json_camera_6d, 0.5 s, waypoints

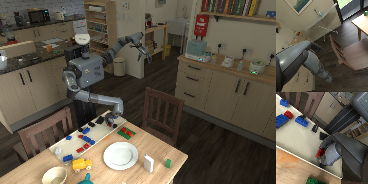R -236 268 1560, -1 85 53, -73 -36 58, 25, tips 16 24 123, 25 66 125, 6 66 124, -13 42 57. L 58 -294 1774, 1 86 52, -91 -21 36, 96, tips 17 13 122, 29 -106 123, 6 -107 125, -18 -107 121. Base. Camera 1106, 0 -85 -52
{"right": {"position": [-0.236, 0.268, 1.560], "rotation": [-0.681, 0.381, -0.625, -0.732, -0.361, 0.578], "gripper": 0.025, "thumb": [0.016, 0.024, 0.123], "index": [0.025, 0.066, 0.125], "middle": [0.006, 0.066, 0.124], "ring": [-0.013, 0.042, 0.057]}, "left": {"position": [0.058, -0.294, 1.774], "rotation": [-0.421, 0.472, -0.774, -0.907, -0.213, 0.363], "gripper": 0.096, "thumb": [0.017, 0.013, 0.122], "index": [0.029, -0.106, 0.123], "middle": [0.006, -0.107, 0.125], "ring": [-0.018, -0.107, 0.121]}, "base": [0.000, 0.000, 0.000]}

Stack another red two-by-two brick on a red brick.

{"right": {"position": [-0.173, 0.270, 1.534], "rotation": [-0.961, 0.133, -0.244, -0.277, -0.509, 0.815], "gripper": 0.010, "thumb": [0.022, 0.063, 0.107], "index": [0.023, 0.044, 0.117], "middle": [0.006, 0.048, 0.116], "ring": [-0.013, 0.042, 0.057]}, "left": {"position": [0.058, -0.294, 1.774], "rotation": [-0.421, 0.472, -0.775, -0.907, -0.213, 0.363], "gripper": 0.096, "thumb": [0.017, 0.013, 0.122], "index": [0.029, -0.106, 0.123], "middle": [0.006, -0.107, 0.125], "ring": [-0.018, -0.107, 0.121]}, "base": [0.000, 0.000, 0.000]}
